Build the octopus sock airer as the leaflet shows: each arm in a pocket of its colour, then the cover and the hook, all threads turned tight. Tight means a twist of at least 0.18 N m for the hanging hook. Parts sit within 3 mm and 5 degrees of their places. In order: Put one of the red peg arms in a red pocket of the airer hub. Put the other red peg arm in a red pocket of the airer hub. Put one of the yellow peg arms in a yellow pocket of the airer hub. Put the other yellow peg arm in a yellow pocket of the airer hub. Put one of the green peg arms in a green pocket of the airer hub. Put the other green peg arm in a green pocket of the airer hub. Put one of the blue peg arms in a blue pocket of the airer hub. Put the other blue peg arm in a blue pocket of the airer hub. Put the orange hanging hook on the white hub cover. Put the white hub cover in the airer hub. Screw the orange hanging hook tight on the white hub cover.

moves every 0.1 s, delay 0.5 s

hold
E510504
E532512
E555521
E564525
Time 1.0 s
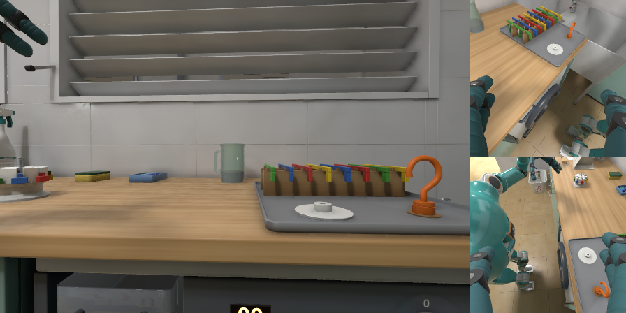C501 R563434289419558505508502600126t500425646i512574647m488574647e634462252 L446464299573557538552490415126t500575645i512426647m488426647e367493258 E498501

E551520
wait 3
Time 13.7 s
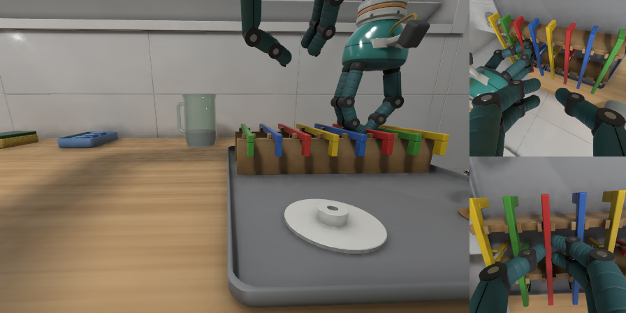C515 R550512339500600500400500496003t500490645i512510646m488510646e604464288 L518483327541572556410543510018t500518645i512483646m488483646e422462300 E500514

R511465499507524500500e508474488 L500500500499500501500e501494499
R516478500510533501500e514485485 L502503503494500505500e508491500
R519489501512538502500e518492483 L504507506488500509500
R519497500511538504500 L507514510480499515500
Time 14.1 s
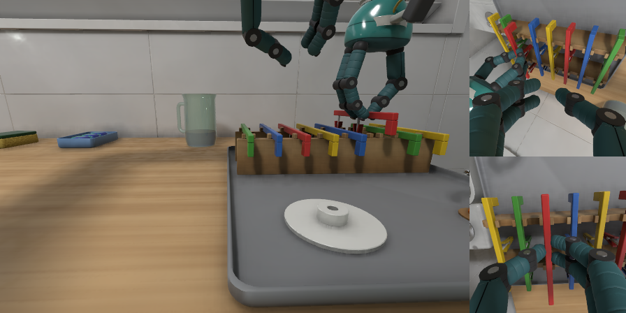C515 R550503339500600500400500496003t500490645i512510646m488510647e603461288 L518483327541572556410543510018t500518645i512483646m488483646e422462300 E500514

R517496500511536506500 L509515513475499519500
R516496500511533507500 L509519512475500518500
R515496500510529507500 L507521510478500516500
R513496500510527507500 L506522510479499515500
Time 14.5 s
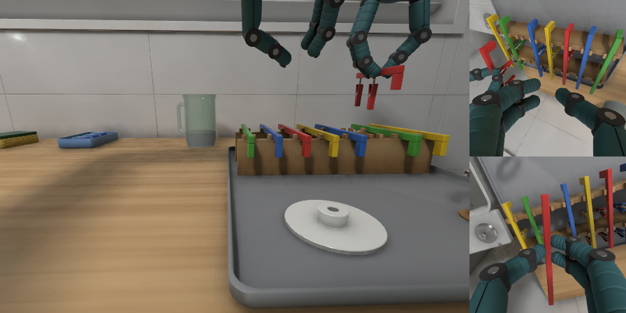C515 R554488339501600510404498527003t500490645i512510646m488510647e606451283 L518484328539575553409540509018t500518645i512483646m488483646e423460300 E500514

R514496501511530509500 L505522508485499511500
R518496501512535512500 L503523505491500507500
R519495500513536514500 L500516503496500503500
R518495500514534515500 L499506501
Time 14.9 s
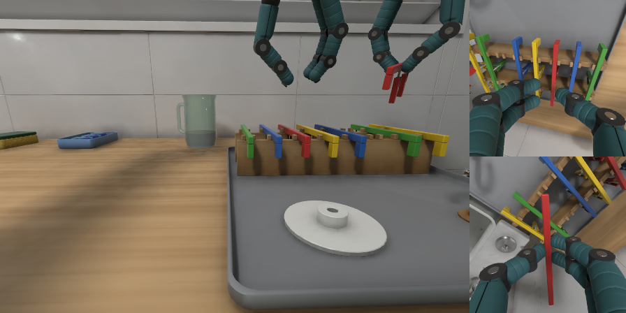C515 R562487340503597525431484571003t500490645i512510646m488510647e613450276 L521491331517595524402518498018t500518645i512483646m488483646e440457302 E500514

R514496500512528513500
R510497500508520510500
R506499500504511506500
hold
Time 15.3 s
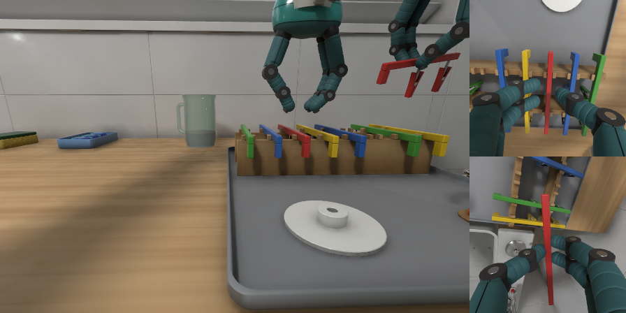C515 R569485340505592539473464589003t500490645i512510646m488510647e620450269 L522501334501600500400501496018t500518645i512483646m488483646e457459300 E500514

hold
L499507508
L498515514500500501500
L499519512
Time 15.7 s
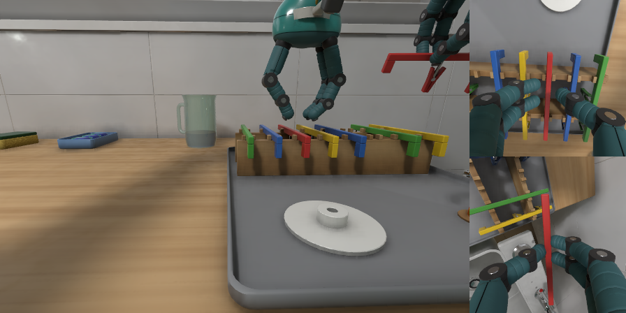C515 R575483341508585551518448584003t500490645i512510646m488510647e625450262 L522503334500600500400500496018t500518645i512483646m488483646e457460300 E500514

L500518506
L500512501
hold
hold
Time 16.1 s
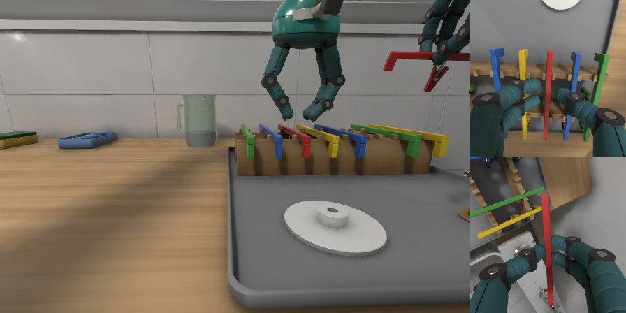C515 R576483340508585552522447582003t500490645i512510646m488510647e625450261 L522504335500600500400500496018t500518645i512483646m488483646e458460300 E500514

hold
Lt500496500i500504500m500504500
hold
Lt500496500i500504500m500504500
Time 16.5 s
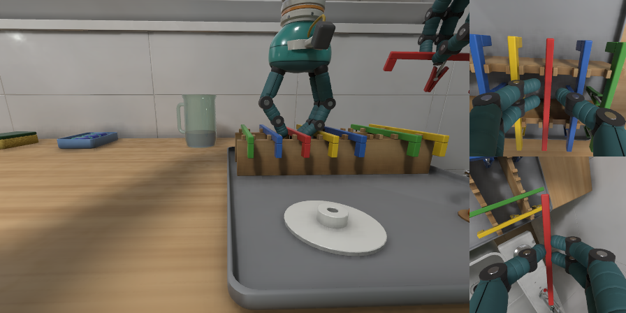C515 R576483340508585552522447582003t500490645i512510646m488510647e625450261 L522511338499600499400499496018t500518645i512483646m488483646e459464300 E500514

Lt500496500i500504500m500504500
Lt500496500i500504500m500504500
Lt500496500i500504500m500504500
Lt500501500i500505500m500505500
Lt500497499i500502499m500502499
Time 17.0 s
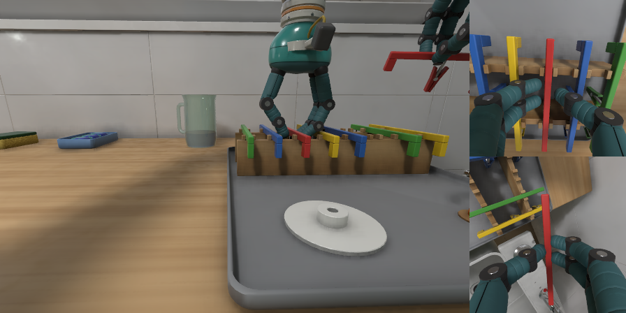C515 R576483340508585552522447582003t500490645i512510646m488510647e625450261 L522511338499600500400499496013t500515645i512486646m488486646e459464300 E500514

Lt500493497i500505498m500505498
Lt500488495i500507497m500506497
Rm500491496 Li500507497m500507497
Li500508497m500508497
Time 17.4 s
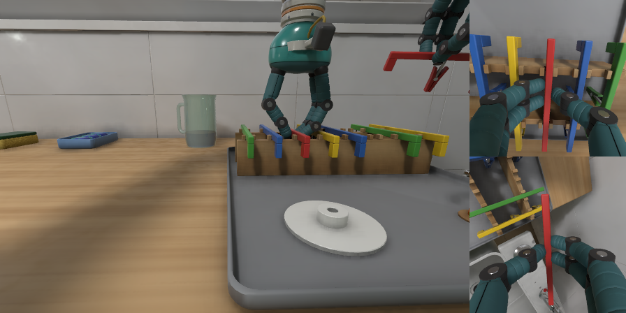C515 R576483340508585552522447582003t500490645i512510646m488510647e625450261 L522511338499600500400499496006t500512646i512489647m488489647e459464300 E500514

hold
hold
hold
hold
hold
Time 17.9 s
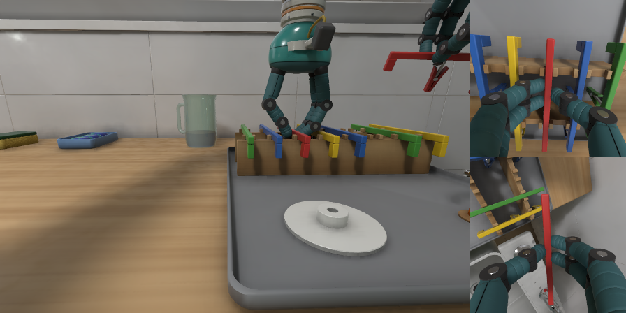C515 R576483340508585552522447582003t500490645i512510646m488510647e625450261 L522511338499600500400499496004t500510645i512490647m488490647e459464300 E500514

hold
L500493500
L500482500
R494499499501500501500 L499469500
R484498499501499503500 L499460500
R470497498501499505500 L490459501502496500500
R455496496501498506500 L474465503506490500500e472479503
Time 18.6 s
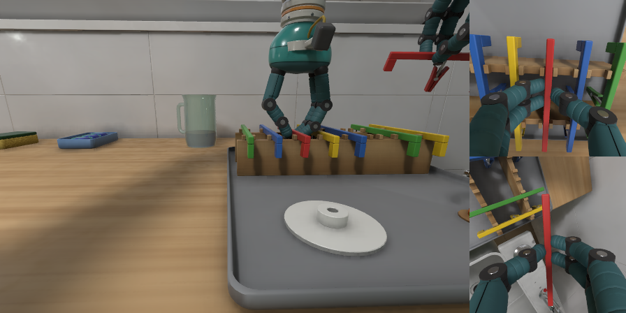C515 R576483340508585552522447582003t500490645i512510646m488510646e625450261 L522511338499600500400499496003t500510645i512490647m488490647e459464300 E500514

R445495496502498507500e483499524 L456474506510484500500e448479504
R441495496502497509500e479498526 L442486507513479499500e434484503
R440494495502497509500e477499527 L435493507514477498500e428492498
R441495495502497509500e474501529 L434497507514476497500e431499493
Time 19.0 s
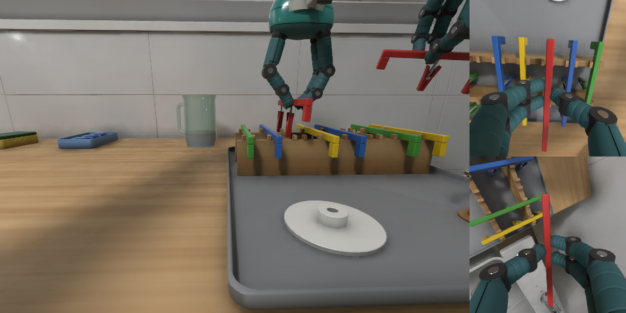C515 R571483340505585553523447582003t500490645i512510646m488510646e625451262 L521497338500600500400500495003t500510645i512490647m488490647e460458299 E500514

R441494495502497509500e471500528 L436494508515476496500e434499486
R441495495502498509500e469501527 L436496507515477494500e438501482
R440494495503498509500e466501526 L435495507515477493500
R440496495502497509500e464501524 L434496508514477492500
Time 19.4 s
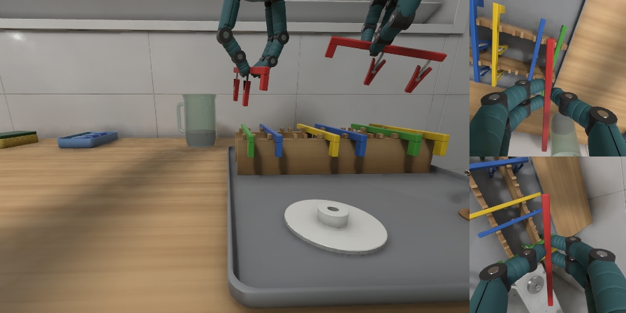C515 R547480338493583555526448581003t500490645i512510646m488510646e617450272 L501487341498599516405503469003t500510645i512490647m488490647e441449300 E500514

R442494496502497509500e464500521 L435495508515478491500
R444496495502497509500e464502519 L435497508515479490500e448513465
R453496496502498508500e469501514 L436495508515480489500e452512461
R467497497502499505500 L438495508515481488500e458505457
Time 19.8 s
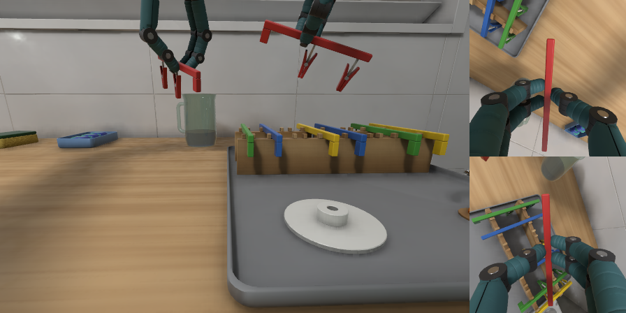C515 R521478336480579558530449581003t500490645i512510646m488510646e605450284 L472485345496593537422521441003t500510645i512490647m488490647e412448295 E500514

R481498498501499503500 L447496506513485489500e465502460
L461498504510489492500
L478499503506493495500
R501500501
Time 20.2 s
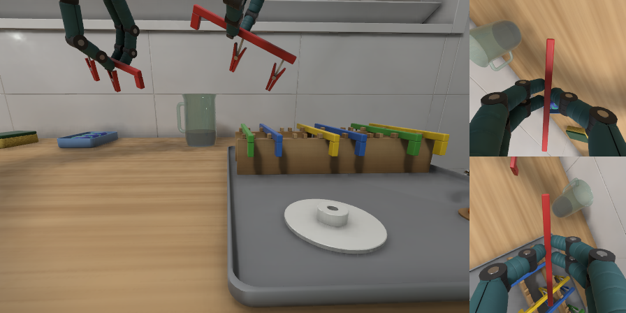C515 R496475334468574559533451580003t500490645i512510646m488510646e589450294 L444483349494583556449545427003t500510645i512490647m488490647e388451281 E500514

L499500500
hold
hold
B500501501
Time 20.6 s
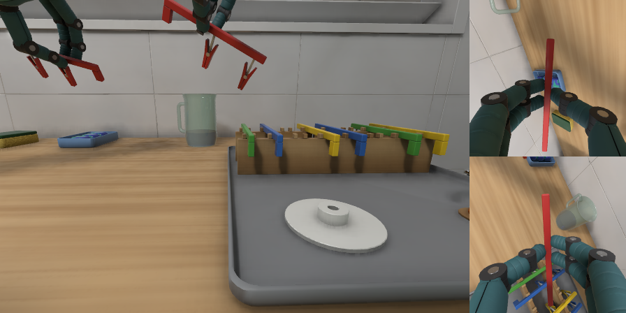C515 R489475334465573559534451580003t500490645i512510646m488510646e582450297 L423481352492573568472564428003t500510645i512490647m488490647e373453265 E500514

B500505505
B500510509
B500515514
B500520519
B500525524
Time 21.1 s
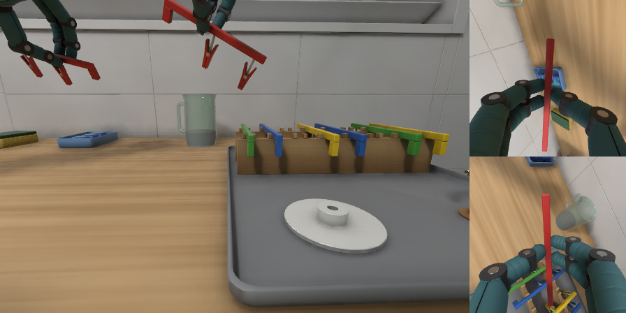C515 R489475334465572559534451580003t500490645i512510646m488510646e582450297 L422481352492572569474565429003t500510645i512490647m488490647e372453263 E500514

B500529528
B499531530
B499533532
B499535534
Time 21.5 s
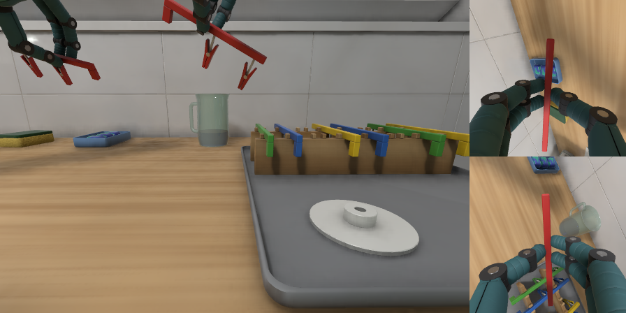C515 R489475334465572559534451580003t500490645i512510646m488510646e583451296 L422481352492572568474565428003t500510645i512490647m488490647e373453264 E500514

B500537535
Lt500491496i500509496m500509496 B500537535
B499536535
B499535534
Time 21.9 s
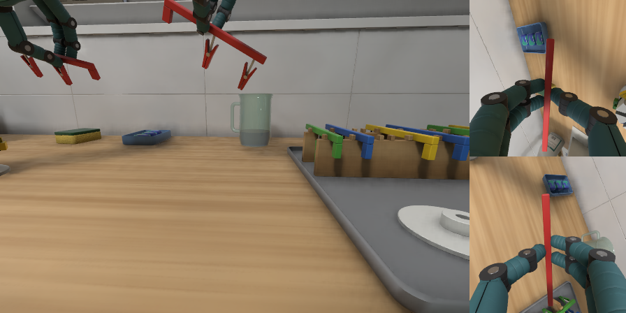C515 R489475334465573559534451580003t500490645i512510646m488510646e585450295 L422481352492572568474565428003t500510645i512490647m488490647e374453265 E500514

B499533532
B500530529
B500526525
B500522521
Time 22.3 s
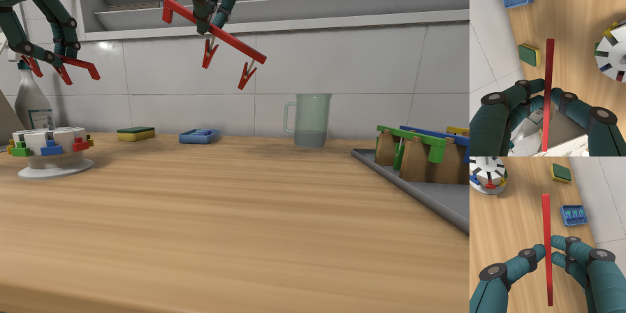C515 R489475334465573559534451580003t500490645i512510646m488510646e585450295 L422481352492572568474565428003t500511645i512490646m488490646e375453265 E500514

B500518517
B500513513
B500508508
hold
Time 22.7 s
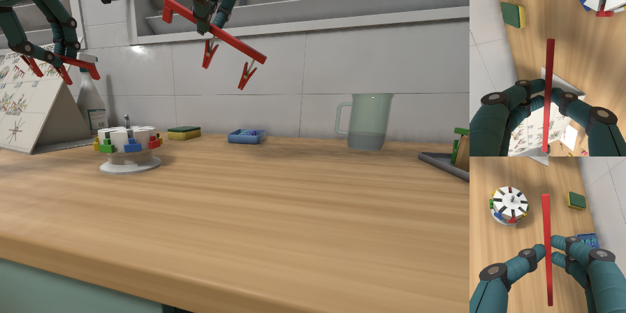C515 R489475334465573559534451580003t500490645i512510646m488510646e584450296 L422481352492572569474565429003t500511645i512490646m488490646e374453264 E500514

hold
R501501500499500500500
R499504503493501496500
R497508506486501492500
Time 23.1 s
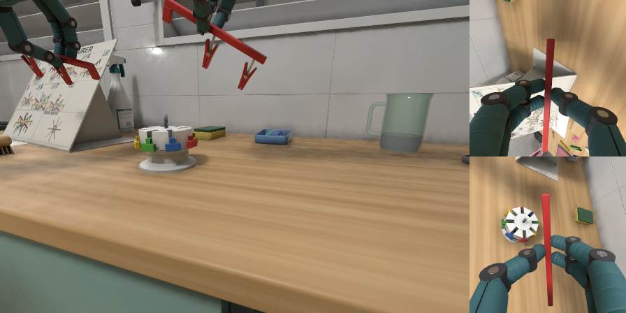C515 R489475334465573559534451580003t500490645i512510646m488510646e583450296 L422481352492572569474565429003t500511645i512490646m488490646e373453264 E500514

R495513509478502488500
R495519511472503485500
R495523511471504483500
R495527511474503484500
